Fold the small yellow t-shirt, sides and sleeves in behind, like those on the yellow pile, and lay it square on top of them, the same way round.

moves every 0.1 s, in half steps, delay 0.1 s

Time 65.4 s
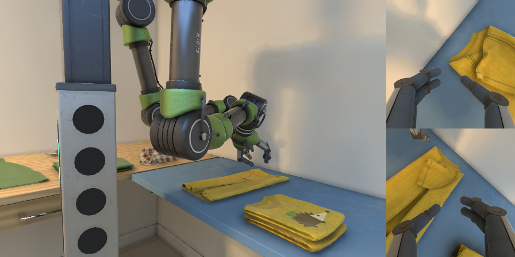C507 R559555475553574541585452477036t500473645i512526647m488526646e492519381 L563560531553582521477537410036t500527645i512474647m488474646e462517495

R547478520498462469500 L502486493523540485500
R545478521498462469500 L500486494523540487500
R541480520495462468500 L500486494523540487500
R538480518493460469500 L500486494524540489500
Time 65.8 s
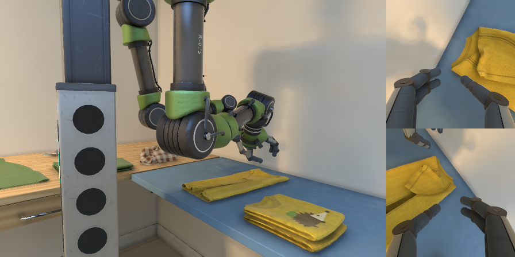C507 R567552479555566552578438496036t500473645i512526647m488526646e494519385 L564558530563575518461550423036t500527645i512474647m488474646e460518493

R536482517494460471500 L500488494524542489500
R532484516494460471500 L500488494526542489500
R530484517492460471500 L498490492526542491500
R525488516492460471500 L498490492526540491500
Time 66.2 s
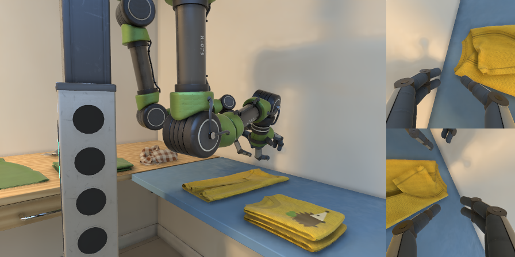C507 R573549483552558562566426514036t500473645i512526647m488526646e497519388 L565556529571569512449563441036t500527645i512474647m488474646e459518492

R523490514490460472500 L498492492525540493500
R519490515491460474500 L498492492525540493500
R517492516491460474500 L498494492525540493500
R514496515489460474500 L498496492527540494500
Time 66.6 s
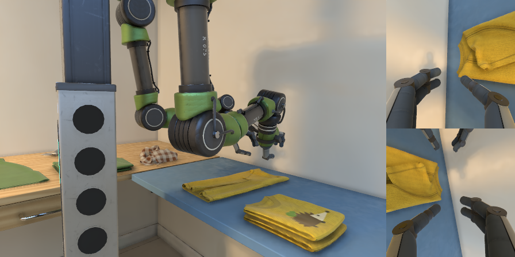C507 R577547485546554570548418531036t500473645i512526647m488526646e500519391 L565555528576565504441572463036t500527645i512474647m488474646e457518492

R514496513489460474500 L498496492527542494500
R511498511489458474500 L498498492526542497500
R510502512487458477500 L496498493526542497500
R508502512487458477500 L496500493527540499500
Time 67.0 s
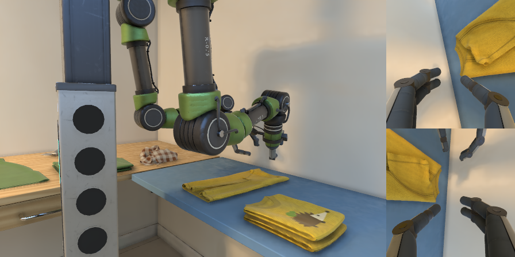C507 R579547488536553577527415545036t500472645i512526647m488526646e503519394 L565554526578563496437577489036t500527645i512474647m488474646e456518491

R506504513487458477500 L496502493527540499500
R503506512487458477500 L496502493527542499500
R503506510485458477500 L496504493525542499500
R501508510485458477500 L496504493525542501500
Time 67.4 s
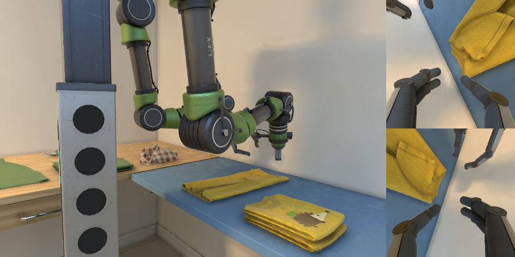C507 R580548490524555580504417555036t500473645i512526647m488526646e506519396 L564555525576563487439577515036t500527645i512474647m488474646e456518491

R500510508485458477500 L496506493525542501500
R500512508486458479500 L498506492526542503500
R498512509486458479500 L496508493526542503500
R498514509484458480500 L496508495524542504500
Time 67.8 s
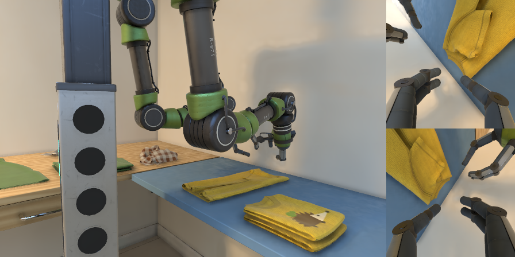C507 R580550492512559580481422560036t500473645i512526647m488526646e508518399 L564556524572566479444573540036t500527645i512474647m488474646e457518491

R498514509484458480500 L496508495524542504500
R498514509484456480500 L498508494524542504500
R498514507486456481500 L498510494524542504500
R498516507486456481500 L498510494522544504500
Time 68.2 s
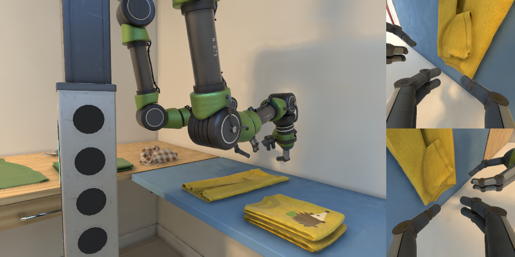C507 R580553494500565576458431559036t500473645i512526647m488526646e511517401 L563558523564571471455565561036t500527645i512474647m488474646e458518491

R498516507486458481500 L498510494522544504500
R498518507484458482500 L498512494522544504500
R500516506484458480500 L499512496522542504500
R500516506484456480500 L501512498522542504500
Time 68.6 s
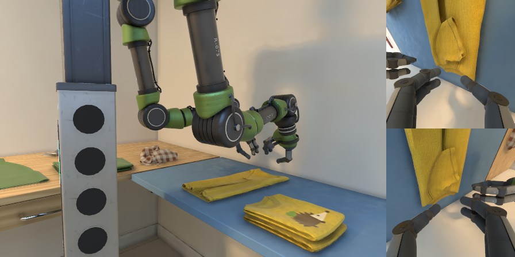C507 R579556495490571569438441551036t500473645i512526647m488526646e513516404 L563560522555577466471556578036t500527645i512474647m488474646e459518492

R500516506484456482500 L501510498522544504500
R502518506484456482500 L502512499522544506500
R502518506486458481500 L504512499521544507500
R504518505486458481500 L504512499521544507500
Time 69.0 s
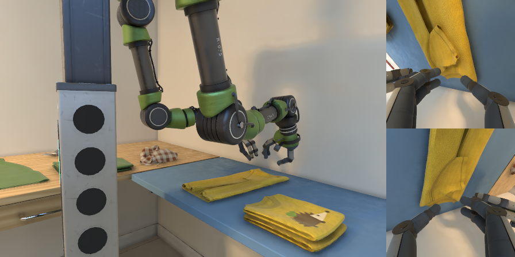C507 R580559496482579559421453538036t500472645i512526647m488526646e516515407 L563562522543582463490545589036t500527645i512474647m488474646e461517492

R504516505484458480500 L504512501521544507500
R506514507484456480500 L506510500522544504500
R506516507484456480500 L507510502522542504500
R506516507484456482500 L507510504522542504500
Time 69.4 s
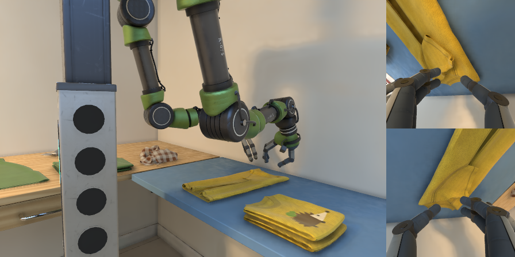C507 R580562496478586547409465521036t500473645i512526647m488526646e518514410 L564564522531588464511534593036t500527645i512474647m488474646e464517493

R508514506484458480500 L508508506522542506500
R510514506484458480500 L510508506522544506500
R512512507486458479500 L512508507522544506500
R512512507486458479500 L514508506522544506500
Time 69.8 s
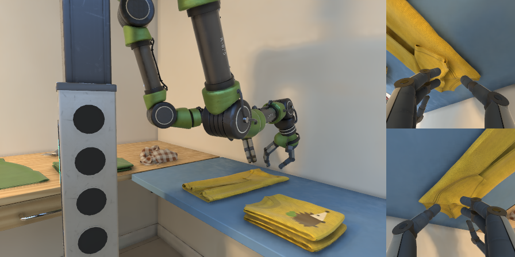C507 R582565497478592533403476501036t500473645i512526647m488526646e520513414 L565566524520593469533523592036t500527645i512474647m488474646e467516494

R514512506484458480500 L515508508522542506500
R515510508484458480500 L517506510522542506500
R517508510483458478500 L518504512524542506500
R518508512483458478500 L518504514524542506500
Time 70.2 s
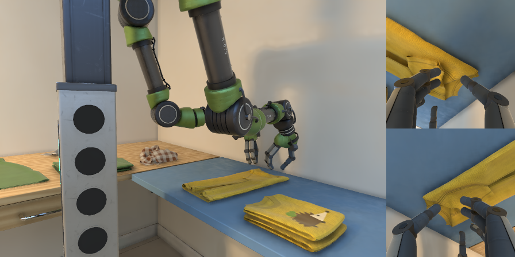C507 R585567499482596520403486479036t500472645i512526647m488526646e522511417 L568568525510597477553514584036t500527645i512474647m488474646e471515494

R518508512483460478500 L520502513524542506500
R520504511485460477500 L520502513524540504500
R518504512486462479500 L520502513522538504500
R517502510486468481500 L520500511519534503500
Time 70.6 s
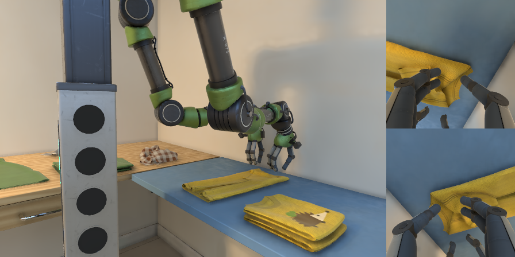C507 R588568500491599508409495458036t500472645i512526647m488526646e523510420 L571569528503599489571506570036t500527645i512474647m488474646e474514495

R515500510489474484500 L517498510518528503500
R512500507492480488500 L512498507513520503500
R507498504493486491500 L507498504511514501500
R502498501496492495500 L504498501506508500500
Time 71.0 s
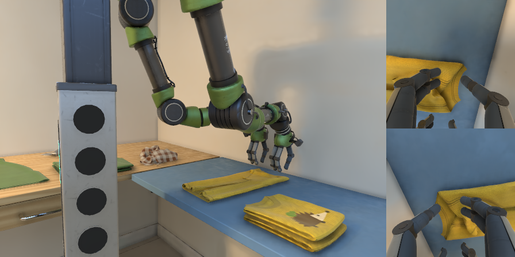C507 R591569502498600501416499446036t500473645i512526647m488526646e524508423 L574569530500600498581501559036t500527645i512474647m488474646e477513495

hold
hold
hold
R499502498 L499502498
R500506500 L498504499
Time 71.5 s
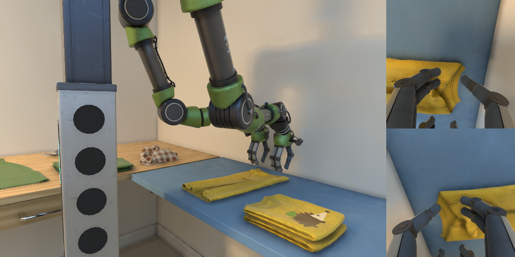C507 R591569502500600500417500444036t500473645i512526647m488526646e524508423 L574569530500600500582500557036t500527645i512474647m488474646e477513495

R498510501501500502500 L498510499498500501500
R498514501 L498516499499500502500
R498518501499500502500 L499520498
R498522501 L499522498499500502500
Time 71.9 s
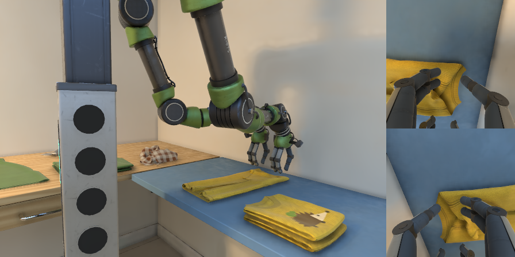C507 R591571502499600500418499443036t500473645i512526647m488526646e524508424 L574571530499600499582501557036t500527645i512474647m488474646e477513495

R498522501499500502500 L499520498
R498522501 L499522498
R498522501499500502500 L499520498499500502500
R498520501 L498520499
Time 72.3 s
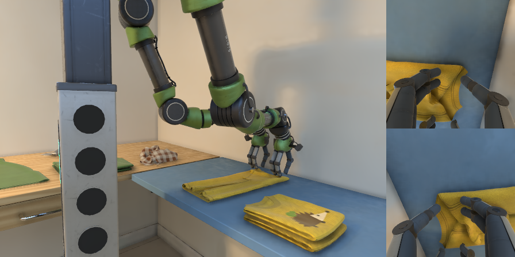C507 R591574503498600499418498444036t500473645i512526647m488526646e525507425 L574574530498600499582502557036t500527645i512474647m488474646e478513495

R498516501 L498516499
R498512501 L498514499
hold
hold
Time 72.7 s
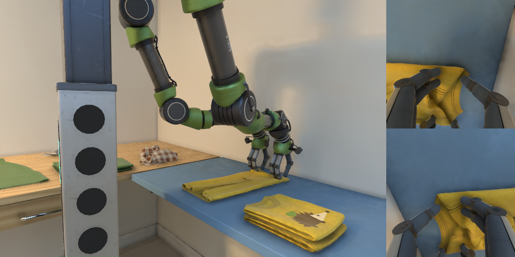C507 R591577503497600498418497444036t500473645i512526647m488526646e526506426 L574577530497600498582503557036t500527645i512474646m488474646e479512496

R499500498
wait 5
R499498496
hold
hold
hold
hold
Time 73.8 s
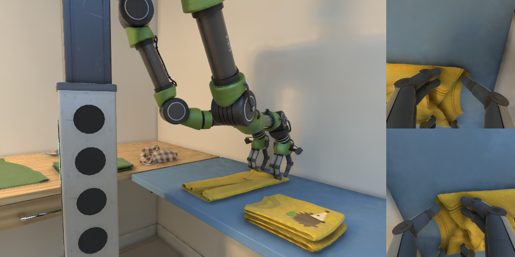C507 R591578503497600498418497444036t500473645i512526647m488526646e526506426 L574578530497600498582503557036t500527645i512474646m488474646e479512496

L499500498
R498502499 L499502498
R498504499 L499504498
R498506499 L498506499
R499506498 L498506499
R499506498 L498506499
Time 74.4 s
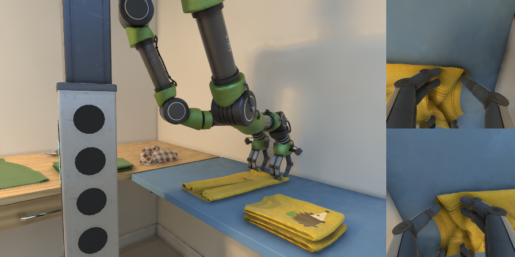C507 R591578503497600498418497443036t500473645i512526647m488526646e526506426 L574578530497600498582503557036t500527645i512474646m488474646e479512496

R499506498 L498506499
R498506499 L499506498
R498506499 Lm500499500
Ri500501500m500501500
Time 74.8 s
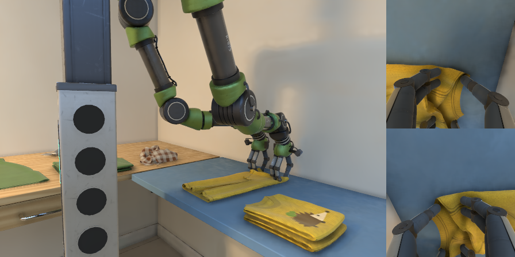C507 R591579503497600498418497444036t500473645i512526646m488526646e526506426 L574579530497600498582503557036t500527645i512474646m488474646e479512496

hold
Lt500501501
Ri500501501m500501501 Li500500501
hold
L498504499m500499501
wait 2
R498504499499500502500t500505500i500495500m500495500 Lt500495500i500505500m500505500
R497504497 L495504497
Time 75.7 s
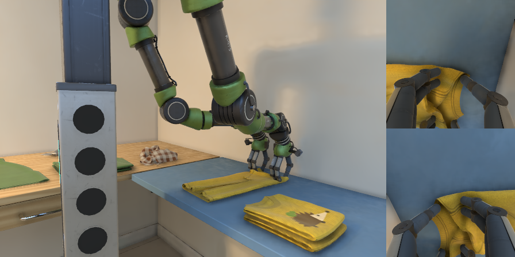C507 R591579503497600498418497443037t500472645i512526646m488526647e526506426 L575579530497600498582503557036t500527646i512473647m488474647e479512496

R497504497497500503500m500495500 Lt500494500i500506500m500506500
R495504495t500505500i500495500m500495500 L495504495t500495500i500505500m500505500
R495506495m500495500 L493504496t500495500i500505500m500505500
R495504495t500504500i500495500m500495500 Lt500494500i500505500m500506500
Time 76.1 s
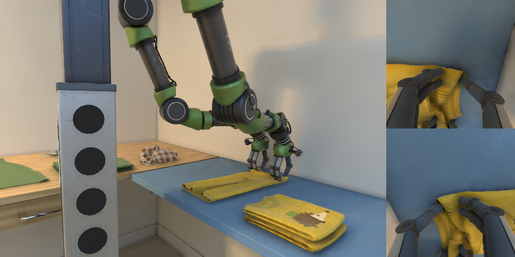C507 R591579502496600497418495444027t500478645i512522646m488522647e527505427 L574579530497600498582503557025t500521646i512478647m488479647e479512496

R494504493t500504500i500495500m500495500 L493506496t500494500i500505500
R494504493t500504500m500495500 L493506496t500494500i500505500m500506500
R494506493t500504500i500495500m500495500 L493506496t500494500i500505500m500506500
R495506495t500504500m500495500 L493506496t500494500i500505500m500506500
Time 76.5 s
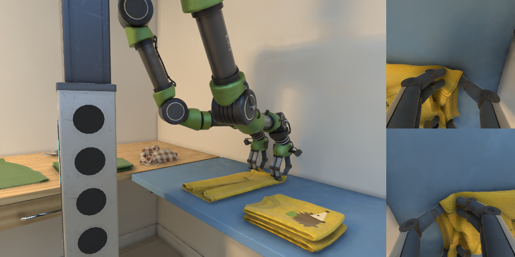C507 R590579502496600496418494444017t500483645i512518646m488517647e526506427 L573579529497600498582503557016t500516646i512483647m488483647e478513495

R495506495t500505500i500496500m500495500 L493506496t500493499i500505500m500507499
R495506495t500505500i500496500m500495500 L493506496t500498499i500506500m500507499
R495506495t500505500i500496500m500495500 L493504496i500506500m500507499
R492506494t500505500i500495500m500495500 L495504495i500506499m500507499
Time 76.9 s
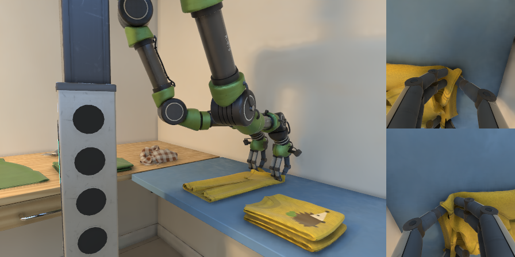C507 R589579502496600496418494444009t500487645i512514646m488513647e526506426 L573579529497600498582503557007t500512646i512487647m488488647e477513495

Rt500505500m500495500 L495506495i500507499m500507499
Rt500506500i500495500m500494500 Lm500506499
R497506497t500502499i500495500m500494500 L497504497i500506499m500506499
R497506497t500501499i500494500m500496500 Li500506499m500501499
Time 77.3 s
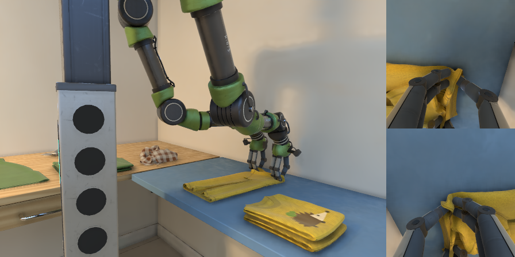C507 R589579501496600497418495443003t500490647i512512647m488509647e525507425 L572579528497600498582503557005t500514646i512492647m488492647e477513495

R497506497i500493499m500499499 Li500506500
Ri500496499 L498506499i500503500m500502499
Rt500513495i500491496m500490496 Lt500488495i500507496m500509497
Rt500522489i500484492m500483492 Lt500479490i500514492m500517493
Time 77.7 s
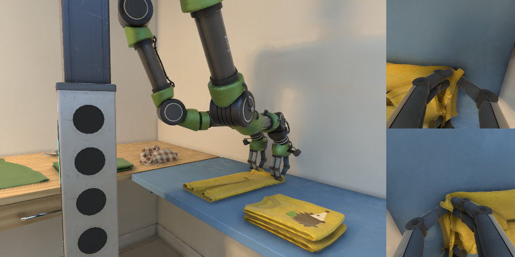C507 R589579501496600497418495444003t500489647i512509648m488508647e525507425 L572579528497600498582503557003t500514646i512496648m488492647e477513495

Rt500528483i500479489m500478489 Lt500473485i500519489m500521489
hold
Rt500526484
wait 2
R497502497 L498502499
R496500495 L497500497
R496498495502500499500 L495496497
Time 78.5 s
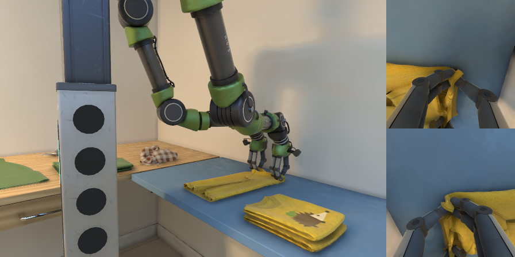C507 R589579501496600497418495443000t500492645i512507646m488506647e525507425 L572579528497600498582503557000t500510644i512497646m488495646e477513495

R494494493501500498500 L495492495501500498500
R492490492503500497500 L492488494
R490484493503500495500 L492484492503500495500
R490480493503500495500 L490480493503500495500
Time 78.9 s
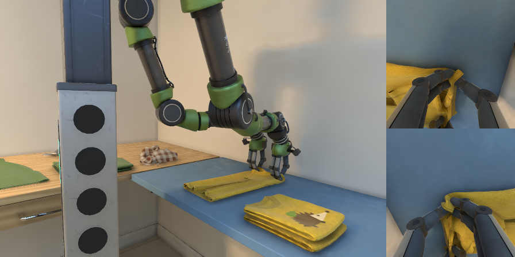C507 R588578501497600498418496443000t500492645i512507646m488506647e524508424 L571578528498600499582502557000t500510644i512497646m488495646e475514494

R490478493503500495500 L490476493505500495500t500477487
R489476491505500495500 L485474492505500495500
R487474489504500493500 L485472490505500495500
R482470486506500492500 L482468486506500492500
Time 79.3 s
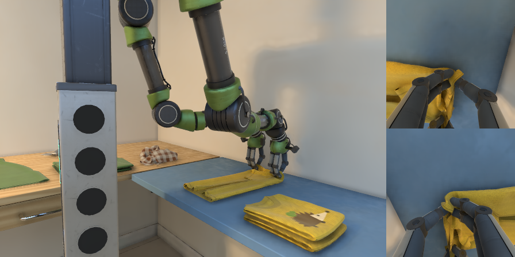C507 R586575500500600500418500443000t500492645i512507646m488506647e521510421 L570574527501600501582498557000t500510644i512497646m488495646e472515493

R479468485506500492500 L479466485506500492500
R477466484506500492500 L477464484506500492500
R476466482506500492500 L474464482506500492500
R474466480506500490500 L472464481506500492500
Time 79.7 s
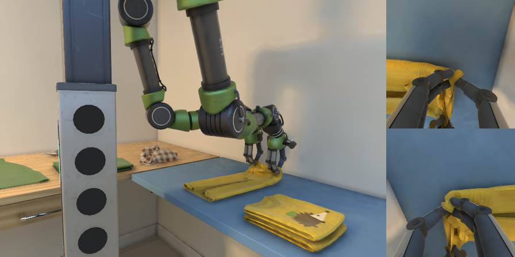C507 R583570498504600503418505443000t500492645i512507646m488506647e517513416 L567569525506600504582493557000t500510644i512497646m488495646e466517491

R471466479506500490500 L469464480506500490500
R471466479506500490500 L469466480506500490500
R469468478506500492500 L469466478506500490500
R469470478506500492500 L467468478506500492500
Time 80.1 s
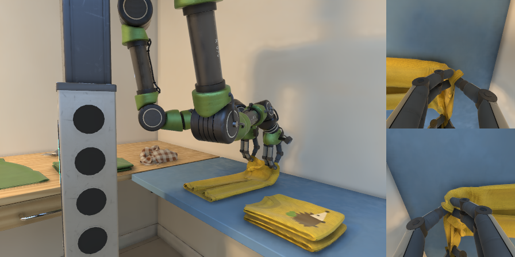C507 R579564495510599506418511444000t500492645i512507646m488506646e512515410 L562564521511599507582487556000t500510644i512497646m488495646e459518488

R466470476507500490500 L466470476506500492500
R466472476507500490500 L464470475506500492500
R464474475506500490500 L462472475506500492500
R464474475506500492500 L461474473506500492500
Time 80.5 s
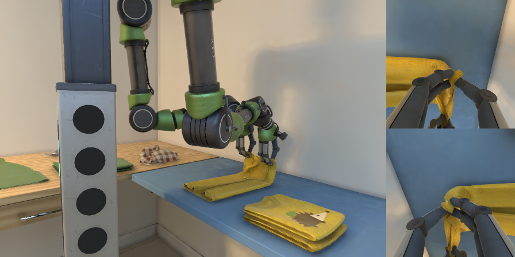C507 R574560491515598510419518444000t500492645i512507646m488506646e507517403 L557559518516598511581481556000t500510644i512497646m488495646e451519486

R461476473506500492500 L461474473506500490500
R461478473506500492500 L461476473506500490500
R461480472506500490500 L459478472506500490500
R461480472506500490500 L459480472506500492500
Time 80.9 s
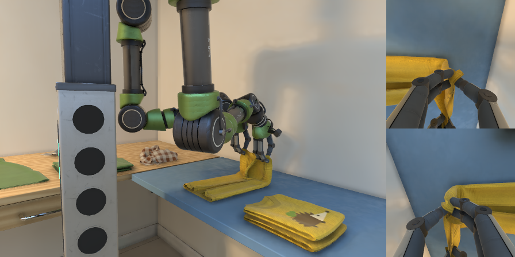C507 R568556487519597514420524445000t500492645i512506646m488506646e502519396 L551555514521597514580475555000t500510644i512497646m488495646e442519485

R461482472506500490500 L458482470506500492500
R461484472506500492500 L456484471508500492500
R459488472508500492500 L456486471506500490500
R459488472508500492500 L456488471506500490500
